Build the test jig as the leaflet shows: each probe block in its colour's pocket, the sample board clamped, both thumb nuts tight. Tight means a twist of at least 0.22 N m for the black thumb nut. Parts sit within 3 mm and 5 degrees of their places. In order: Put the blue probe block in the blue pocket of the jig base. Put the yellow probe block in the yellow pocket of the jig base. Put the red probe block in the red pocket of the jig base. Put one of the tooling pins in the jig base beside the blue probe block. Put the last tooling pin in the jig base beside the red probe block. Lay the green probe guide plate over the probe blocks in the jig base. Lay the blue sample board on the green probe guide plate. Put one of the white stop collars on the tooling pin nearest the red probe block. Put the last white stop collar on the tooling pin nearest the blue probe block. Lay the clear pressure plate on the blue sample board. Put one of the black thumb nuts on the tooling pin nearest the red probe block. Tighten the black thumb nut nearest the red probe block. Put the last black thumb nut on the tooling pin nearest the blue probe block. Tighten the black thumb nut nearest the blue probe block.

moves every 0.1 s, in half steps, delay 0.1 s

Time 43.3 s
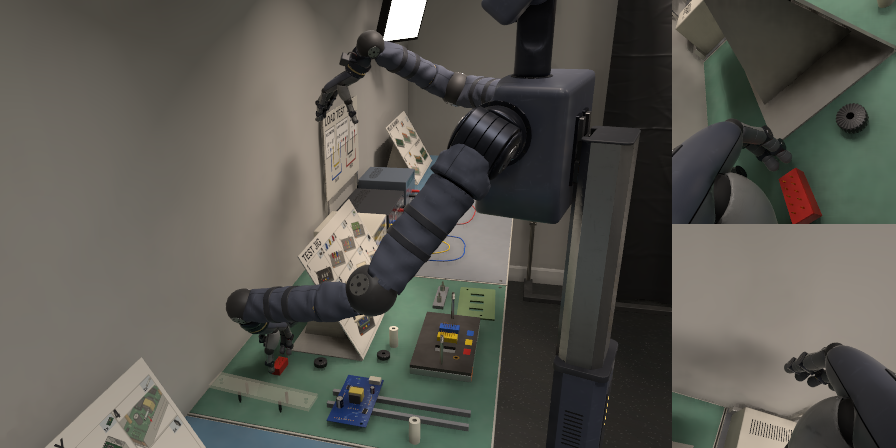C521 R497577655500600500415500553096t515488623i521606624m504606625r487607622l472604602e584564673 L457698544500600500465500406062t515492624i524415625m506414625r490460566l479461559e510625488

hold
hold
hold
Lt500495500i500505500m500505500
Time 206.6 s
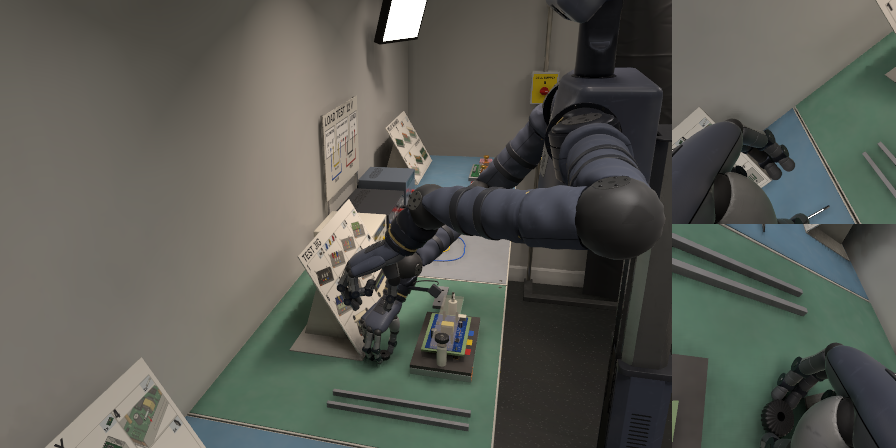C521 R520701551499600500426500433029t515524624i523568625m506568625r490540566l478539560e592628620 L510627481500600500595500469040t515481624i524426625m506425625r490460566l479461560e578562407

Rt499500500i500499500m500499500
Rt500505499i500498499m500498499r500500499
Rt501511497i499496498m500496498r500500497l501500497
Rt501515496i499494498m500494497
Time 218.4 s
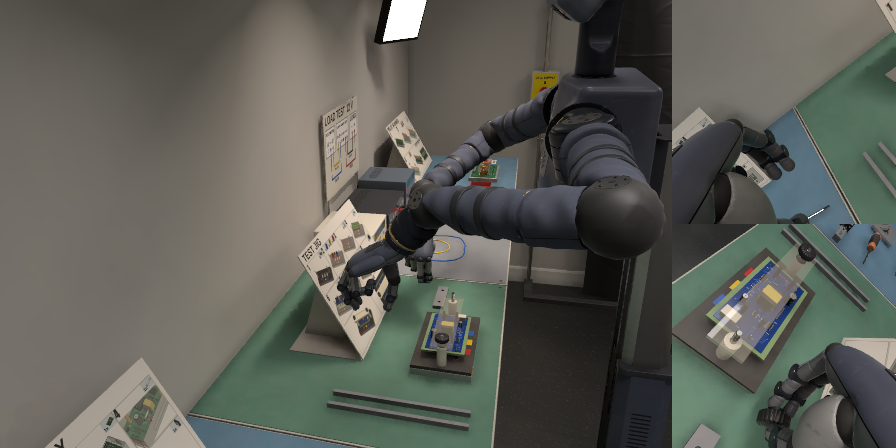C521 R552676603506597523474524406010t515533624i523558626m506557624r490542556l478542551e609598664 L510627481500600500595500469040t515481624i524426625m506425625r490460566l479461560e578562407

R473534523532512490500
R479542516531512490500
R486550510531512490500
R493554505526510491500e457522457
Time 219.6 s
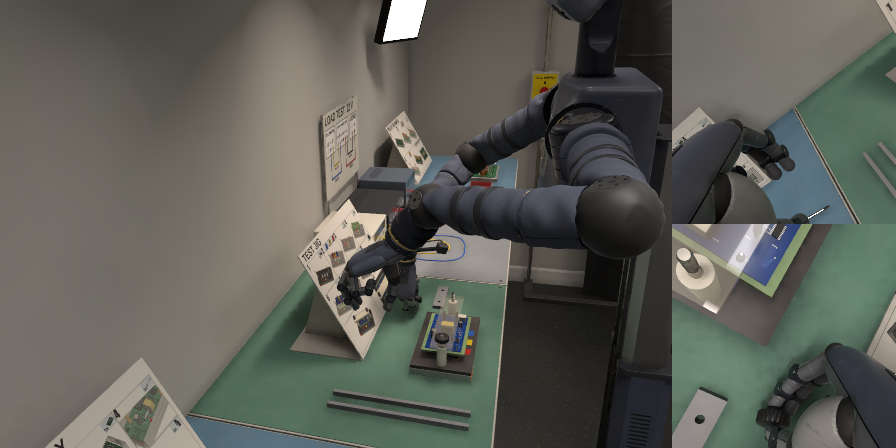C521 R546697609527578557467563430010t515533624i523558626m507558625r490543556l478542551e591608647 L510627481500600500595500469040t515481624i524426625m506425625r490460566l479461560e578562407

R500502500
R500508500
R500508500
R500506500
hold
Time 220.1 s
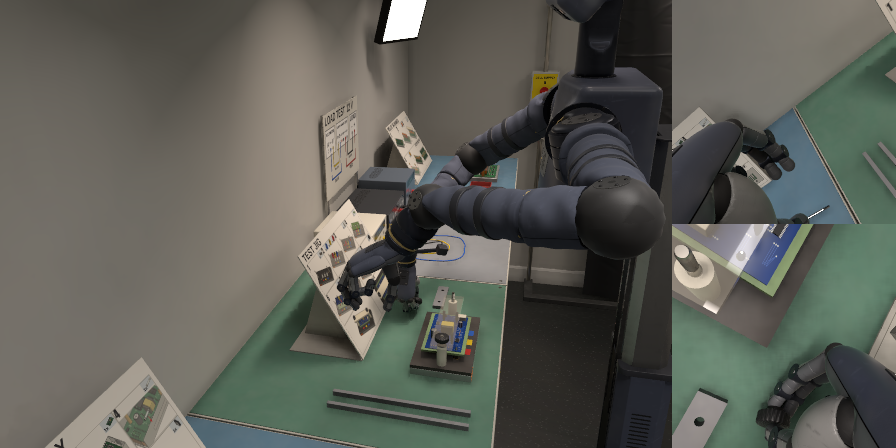C521 R546699609527578557467563430010t515533624i523558626m507558625r490543556l478542551e591608646 L510627481500600500595500469040t515481624i524426625m506425625r490460566l479461560e578562407

hold
hold
Rt501505499i500496499m500498500
Rt500499500i500499500m500499500
Rt500498500i500501500m500501500
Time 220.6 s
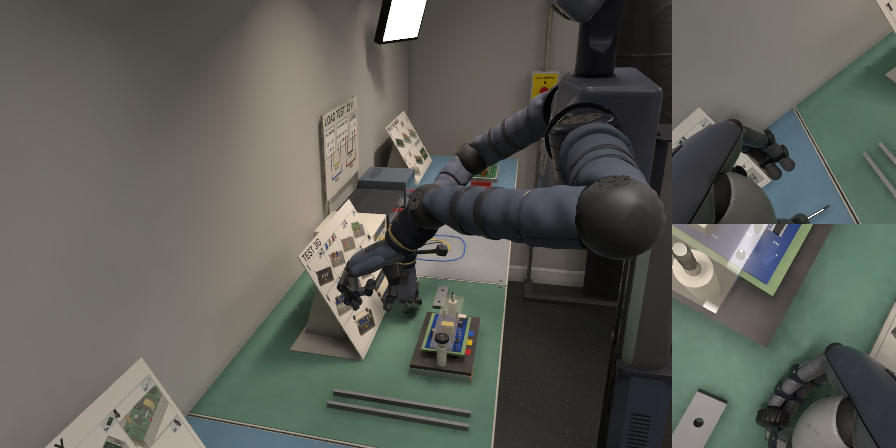C521 R546699609527578557467563430010t515533624i523558626m507558625r490543556l478542551e591608646 L510627481500600500595500469040t515481624i524426625m506425625r490460566l479461560e578562407

Rt500497500i499503500m500503500
Rt500497500i500504500m500504500
Rt500493500i500510500m500510500r500499502l500499501
Rt500489501i500513500m500513500r500498506l501498505
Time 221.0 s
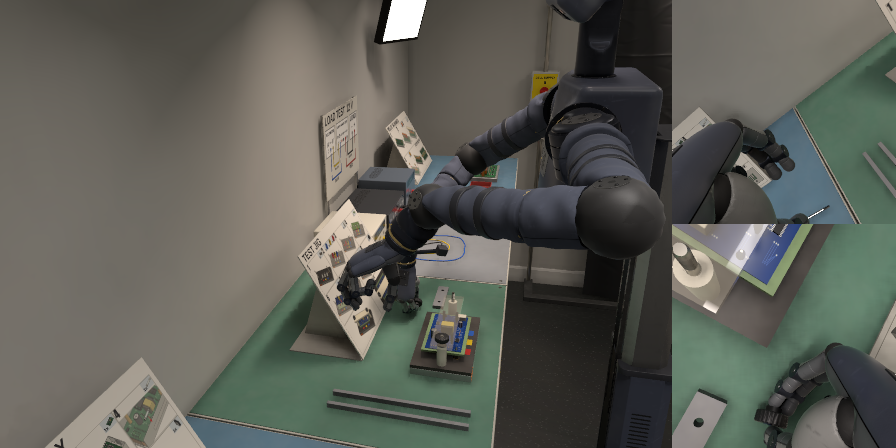C521 R546699609527578557467563430018t515529624i523562626m507562625r490543556l478542551e591608646 L510627481500600500595500469040t515481624i524426625m506425625r490460566l479461560e578562407

Rt500492501m500511500r500499504l500499503
Ri500508500m499512501r500498504l501498503
Ri501507500m499511501r500499505l501498503
Ri501507500m499512501
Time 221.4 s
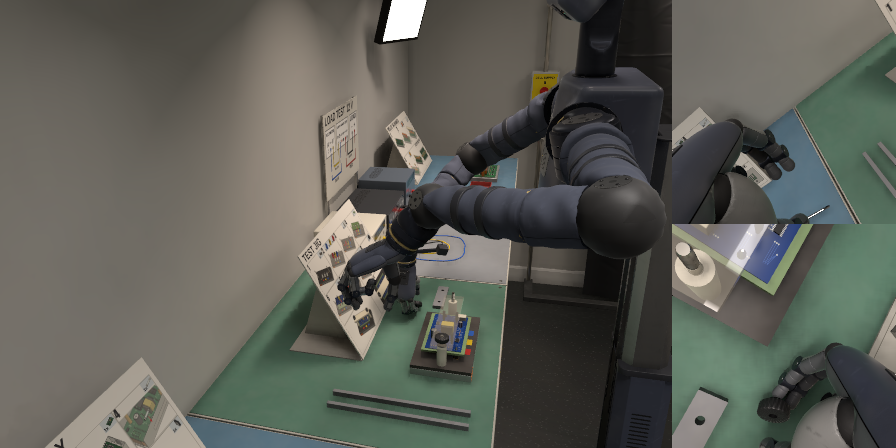C521 R546699610527578557466563430034t514520625i523570625m507568624r490541561l478540555e591608646 L510627481500600500595500469040t515481624i524426625m506425625r490460566l479461560e578562407

Ri501507500m500512501
Rm500512502r500500502l500500501
Ri501506501m500513503
R499504496i501506501m500513503l500501501
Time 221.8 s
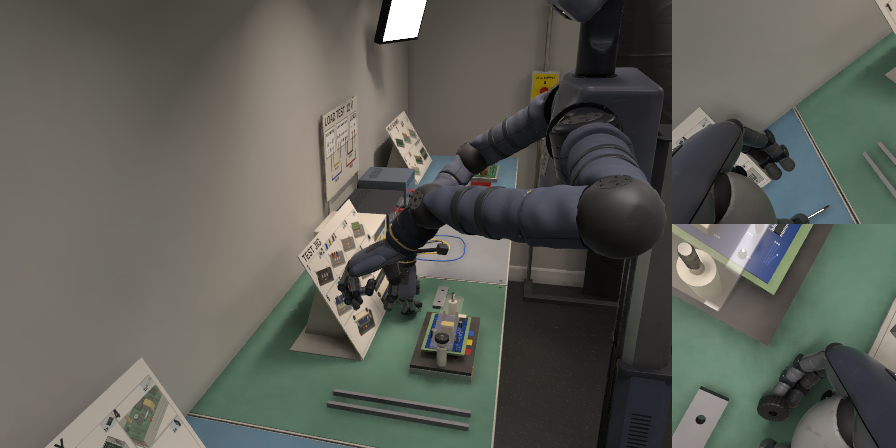C521 R546698610527578557466563430037t514519625i523573624m506570623r490540565l479538558e591608647 L510627481500600500595500469040t515481624i524426625m506425625r490460566l479461560e578562407

R499502496i501507501m500514502
R497502493m500514502l500501501
R497500493i501506501
R498500491
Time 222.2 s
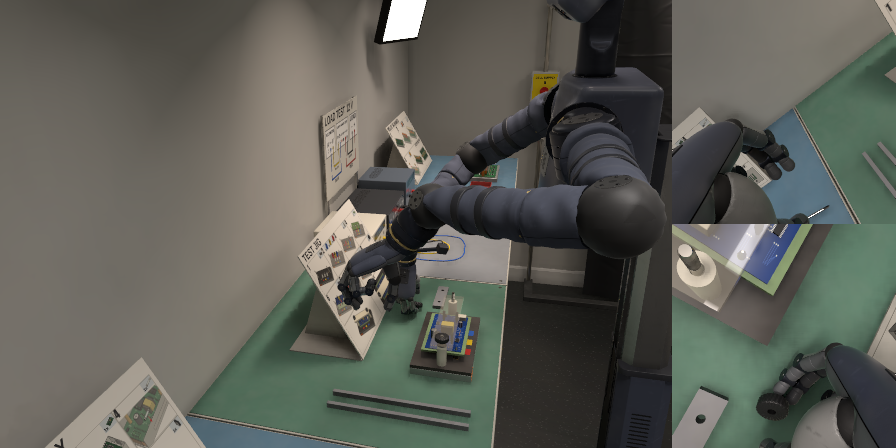C521 R546698609527578557466563430040t514519625i524575625m506575625r490540566l478539559e591608647 L510627481500600500595500469040t515481624i524426625m506425625r490460566l479461560e578562407

R498498491
R496498489i501503500
R496498489i500501500m501506501
R494498489m501504501
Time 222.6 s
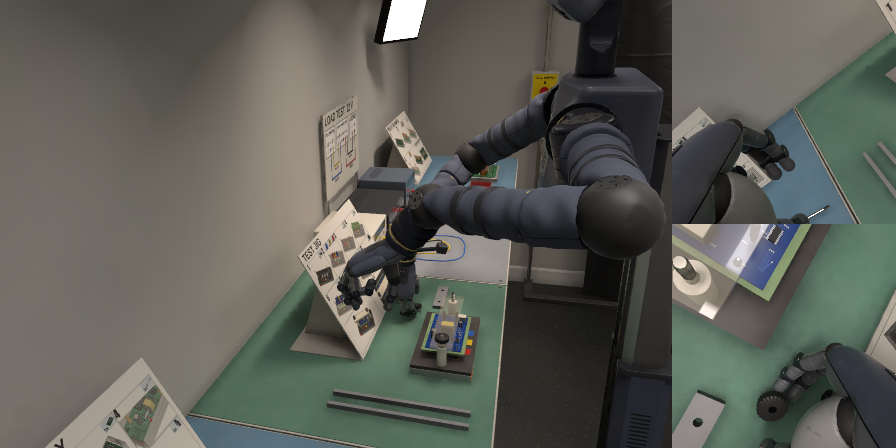C521 R545697608527578557466563430044t514519625i524578626m506579626r490540566l478539559e590608646 L510627481500600500595500469040t515481624i524426625m506425625r490460566l479461560e578562407

R494496489i499497500m501503501
R496494491i499496500m500501501
R497494493m500499500
R499494496m500494499
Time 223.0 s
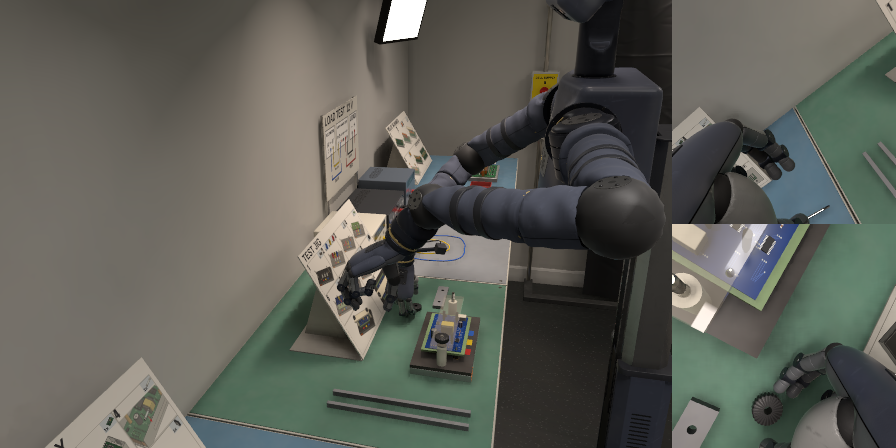C521 R544696606527578557467563430044t514519625i524576626m507582627r490540566l478539559e589608645 L510627481500600500595500469040t515481624i524426625m506425625r490460566l479461560e578562407

Rm500493499
Rm500495499
hold
hold
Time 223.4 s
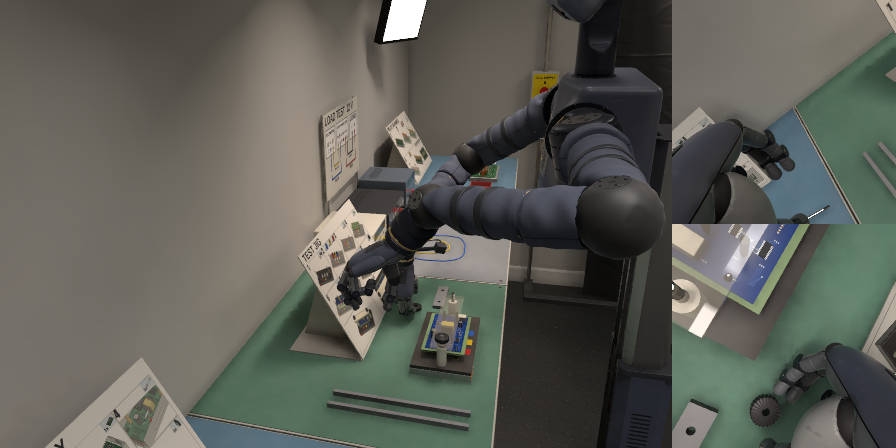C521 R544695605527578557467563430040t514519625i523575626m507575626r490540566l478539559e588608645 L510627481500600500595500469040t515481624i524426625m506425625r490460566l479461560e578562407

R500488502495506503500t501497500i500502500m500502500
R502478502489512506500
R503476507480522510500i500502500
R504480509472530517500
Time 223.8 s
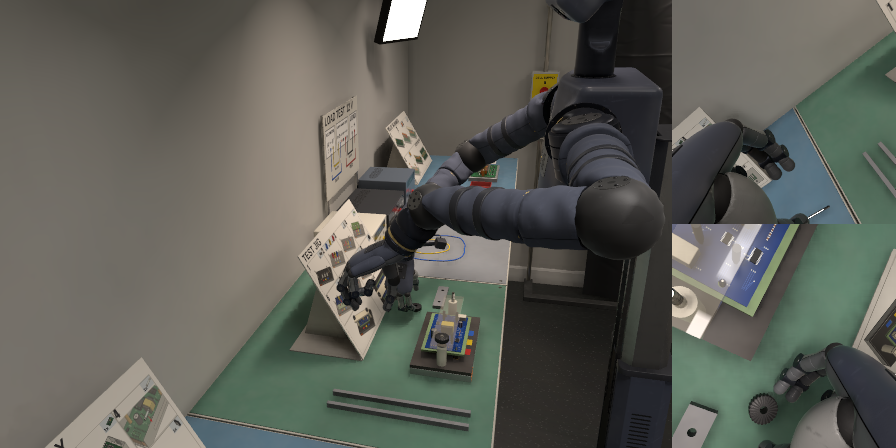C521 R544693605528582551460558429044t515517625i524576626m507577626r490540566l478539559e591607647 L510627481500600500595500469040t515481624i524426625m506425625r490460566l479461560e578562407

R506482509467538524500
R508484510464542528500
R508484510468544530500
R509484508469544533500
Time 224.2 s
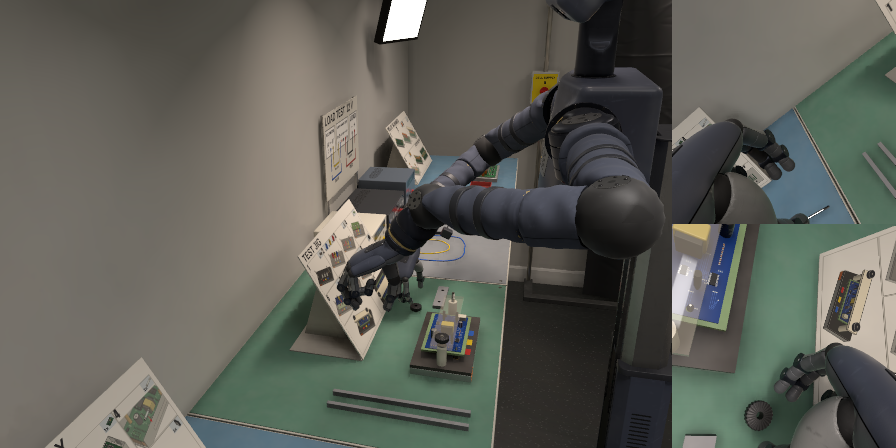C521 R545689606522595522432531434045t515516625i524577626m507577626r490540566l478539559e605606658 L510627481500600500595500469040t515481624i524426625m506425625r490460566l479461560e578562407

R509486506476538532500
R511494506481530527500
R507510503488520520500
R504522503494512511500
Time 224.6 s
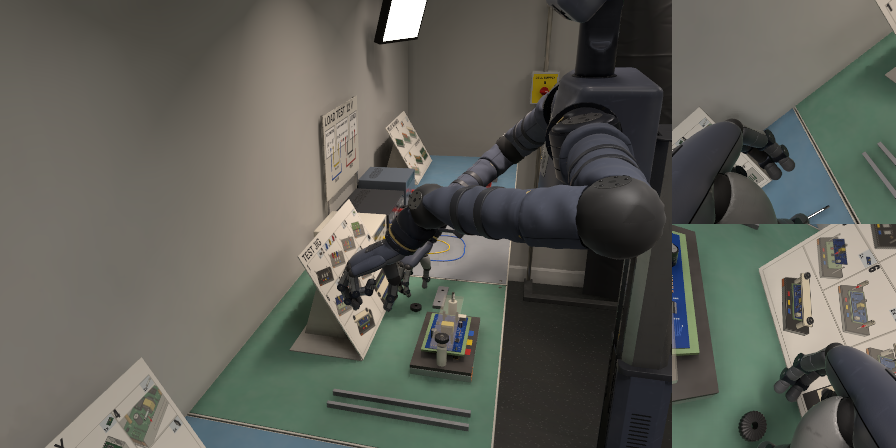C521 R547687607503600502413504451045t515516625i523577626m507577626r490540566l478539559e623606663 L510627481500600500595500469040t515481624i524426625m506425625r490460566l479461560e578562407

R500518500
R498506500500502502500
hold
hold
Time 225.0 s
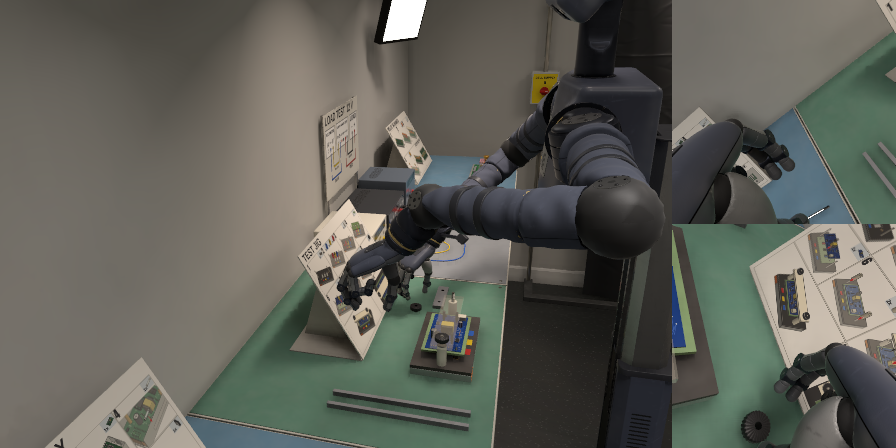C521 R546690607500600500411500454045t515516625i523577626m507577626r490540566l478539559e626609662 L510627481500600500595500469040t515481624i524426625m506425625r490460566l479461560e578562407

hold
hold
R500516502e492500498
R500532502
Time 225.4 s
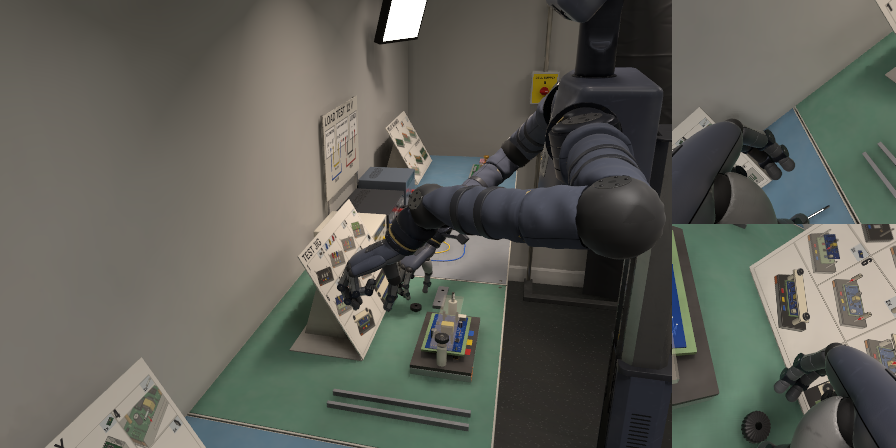C521 R547691607500600500411500454045t515516625i523577626m507577626r490540566l478539559e626609662 L510627481500600500595500469040t515481624i524426625m506425625r490460566l479461560e578562407

R500540500
R502542500
R502534500
R500526500
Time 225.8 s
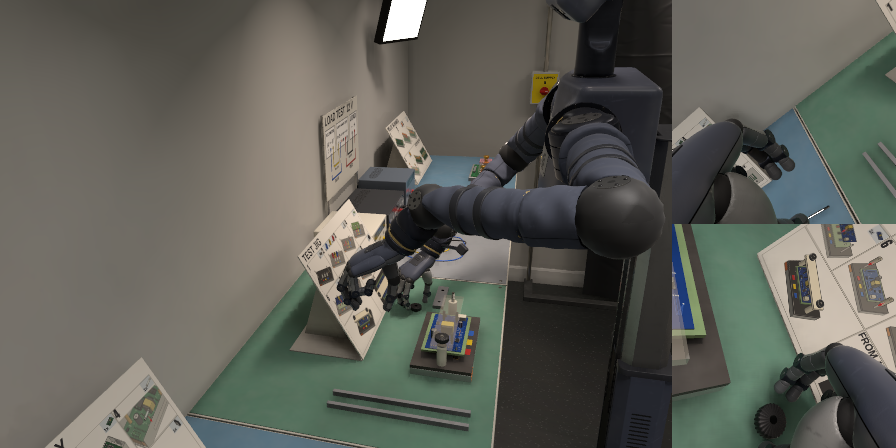C521 R547699607500600500411500454045t515516625i523577626m507577626r490540566l478539559e625612660 L510627481500600500595500469040t515481624i524426625m506425625r490460566l479461560e578562407

R500514500
R500504500
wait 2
Rt500506500i500495500m500495500
Ri500494500m500494500
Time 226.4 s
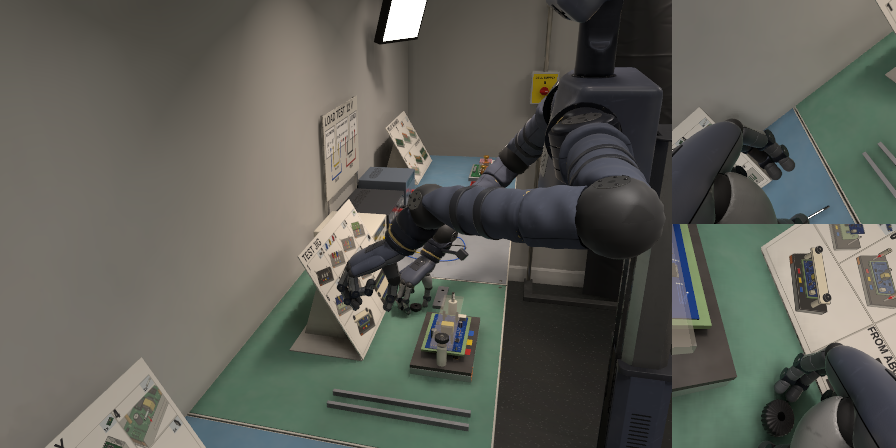C521 R547701607500600500411500454045t515516625i523577626m507577626r490540566l478539559e625613658 L510627481500600500595500469040t515481624i524426625m506425625r490460566l479461560e578562407

Rt500506500i500494500m500494500
Rt500506500i500494500m500494500
Rt500505500i500494500m500494500
Rt500506500i500494500m500494500
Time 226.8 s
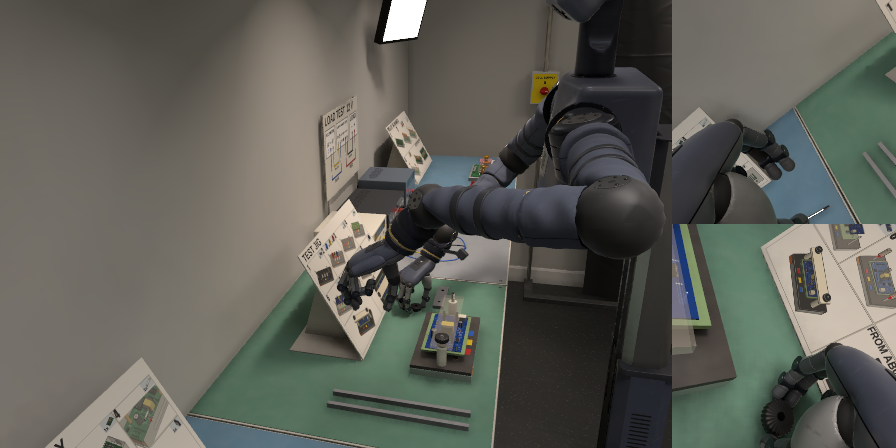C521 R547701607500600500411500454031t515523625i523570626m507570626r490540566l478539559e625613658 L510627481500600500595500469040t515481624i524426625m506425625r490460566l479461560e578562407

Rt499501499i500494499m500499499
Rt500505499i500497499m500497499
Rt501511497i499496499m499495498r500501498l501500498
Rt502516496i499495498m499494498r500500497
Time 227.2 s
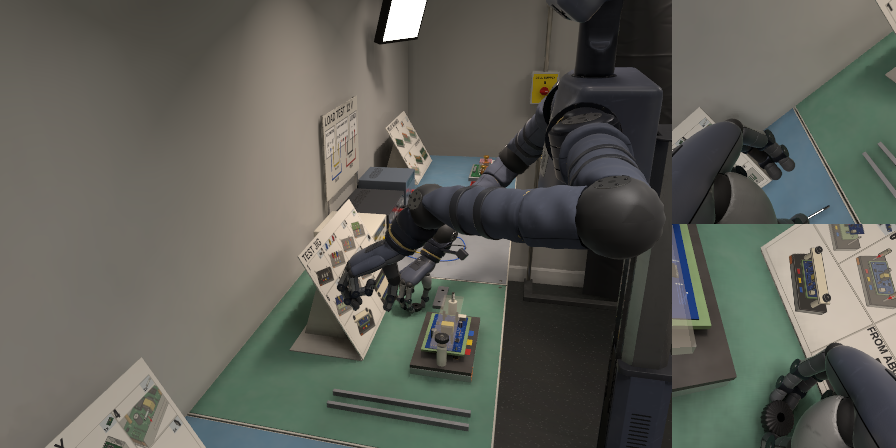C521 R547701607500600500411500454026t515524625i524565626m507566625r490540566l478539559e625613658 L510627481500600500595500469040t515481624i524426625m506425625r490460566l479461560e578562407

Rt501513497i499496499m500495498r500500497l501500497
Ri499495498r500500497
Rr500500497l501500498
Rm500494498r500500497l500500498
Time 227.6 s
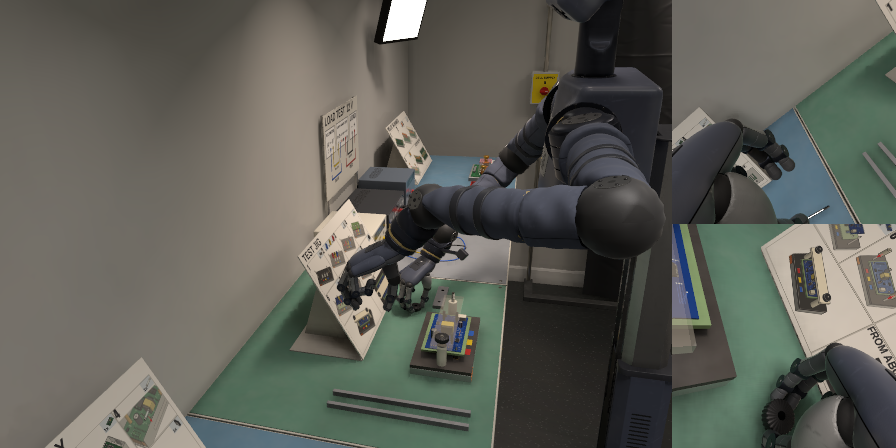C521 R547701607500600500411500454024t515526624i524566625m506566625r490540563l479539556e625613658 L510627481500600500595500469040t515481624i524426625m506425625r490460566l479461560e578562407

Ri499494499r500500497l500500498
R500496500t501512497l500500498
R500484500t501513497r500501497l500501498
R500468500500496500500l500501498
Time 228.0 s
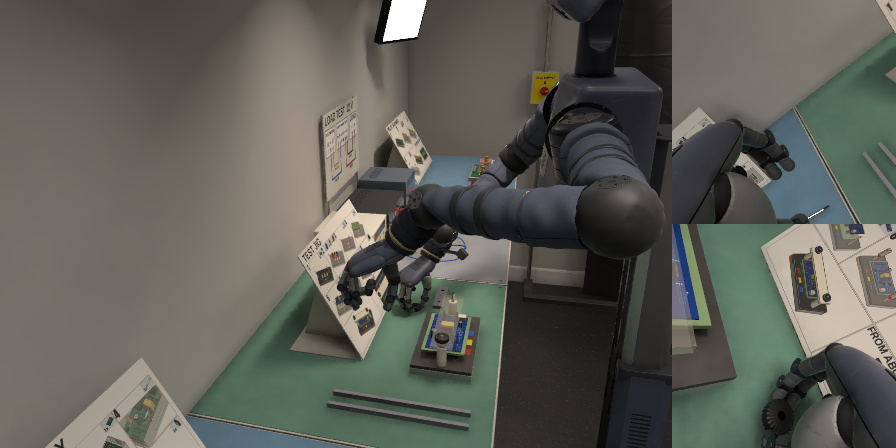C521 R547701607500600500411500454024t515526624i523566625m507566625r490540559l479540554e625613658 L510627481500600500595500469040t515481624i524426625m506425625r490460566l479461560e578562407

R500446500500486500500m499493498l500501498
R502430498500474498500i499493498r500501499
R513420486500456498500t501514496l500501499
R526416472500442500500t501515496i499492498m500493497r500501499
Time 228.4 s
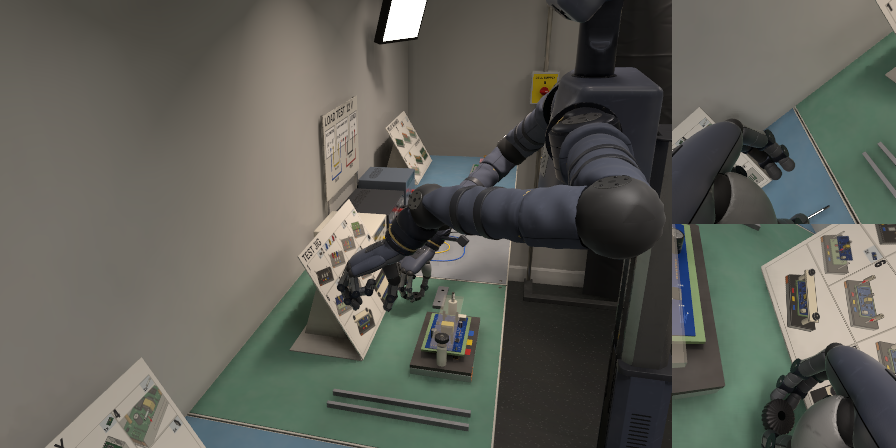C521 R547690607500600500416500446024t515527624i523566626m506566625r490541557l478541552e623605663 L510627481500600500595500469040t515481624i524426625m506425625r490460566l479461560e578562407

R539426457500434500500r499501499
R552442443498432498500r499501499
R561452434498432498500
R564460433498434498500
